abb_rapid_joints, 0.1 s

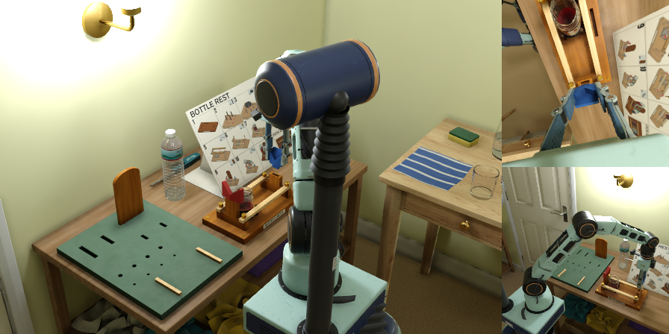R joints 50 37 6 82 -5 62 -132, 426 -404 935, 0 0 -100, 100 0 0, 45. Torso joints 308. Base. Camera -569 975 1964, 53 -66 -53, -78 -62 0
MoveAbsJ [49.8,36.8,6.4,81.7,-4.6,61.9,-132.2], vmax, fine, tool0;
g_MoveTo 45.1;
Set_torso [308.3];
Set_base [0.0,0.0,0.0];

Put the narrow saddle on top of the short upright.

MoveAbsJ [49.8,37.8,6.4,82.7,-4.7,59.9,-132.1], vmax, fine, tool0;
g_MoveTo 35.5;
Set_base [-0.1,0.0,0.0];
